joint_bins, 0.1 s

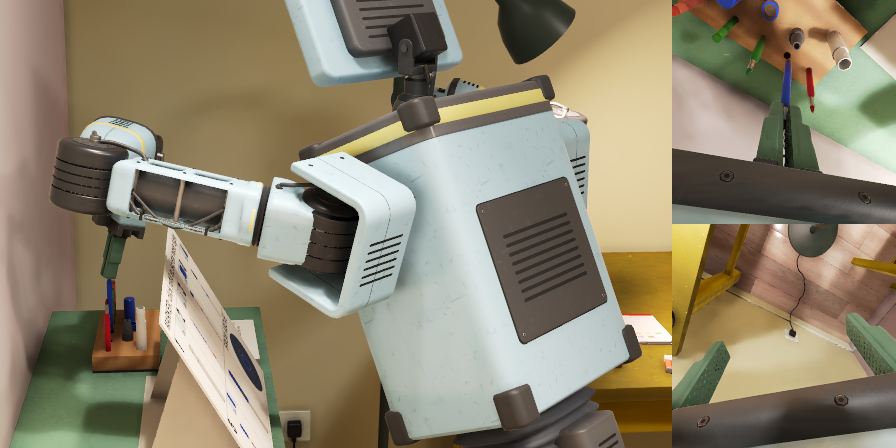R joints 114 74 -78 104 91 -99 30, 461 -441 175, -1 0 -100, 0 100 0, 110. L joints 131 40 -105 98 -92 92 -53, 544 259 159, 9 24 -97, -95 33 0, 4. Torso joints 404. Base. Camera -867 1301 762, 63 -72 -29, -75 -66 3

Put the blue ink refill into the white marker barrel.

128 128 128 128 128 128 128 255 133 127 127 129 137 134 152 0 128 128 128 128
